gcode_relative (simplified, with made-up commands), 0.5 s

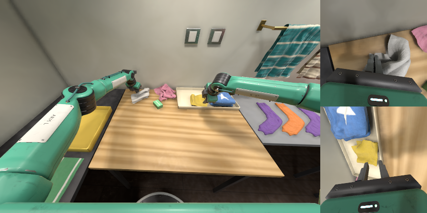R 686 -294 883, 47 -2 -88, -88 3 -47, 30. L 890 193 797, 34 -15 -93, -40 -92 0, 2. Base. Head 0 43. Camera 138 -1 1334, 73 0 -69, 0 -100 0

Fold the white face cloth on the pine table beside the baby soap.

T1 G91 G1 X-0.1 Y0.0 Z0.1
T2 G91 G1 X-5.2 Y0.2 Z44.9 A-0.4 B1.1 C2.6 S2.1
